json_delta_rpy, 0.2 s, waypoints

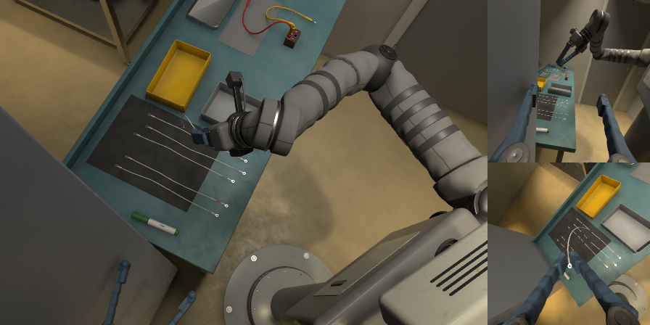R 498 93 299, 51 26 -82, -4 -94 -33, 3. L 290 319 291, 54 -84 -7, -84 -54 1, 124. Camera 209 253 1075, 23 -25 -94, -56 -83 8

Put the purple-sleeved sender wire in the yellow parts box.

{"right": {"position": {"x": 36.7, "y": 2.2, "z": 21.0}, "rotation": {"roll": 5.9, "pitch": 3.7, "yaw": -9.3}, "grip": 0.00}, "left": {"position": {"x": 0.0, "y": -0.1, "z": 0.0}}}
